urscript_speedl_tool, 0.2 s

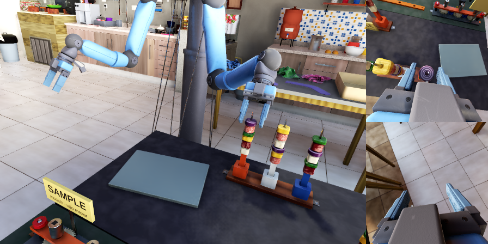R -571 348 1021, -38 82 -43, -75 0 67, 94. L 239 308 679, -29 77 -57, -89 0 45, 54. Base. Camera 536, 3 43 90, 100 -6 0

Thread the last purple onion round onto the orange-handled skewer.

speedl(in_tool([0.000, 0.000, 0.000, 0.00, 0.00, 0.00]), a=5) # right
rq_move(0) # right
speedl(in_tool([-0.003, 0.001, -0.001, 0.00, 0.00, 0.00]), a=5) # left
rq_move(110) # left
set_base([0.000, 0.000, 0.00])
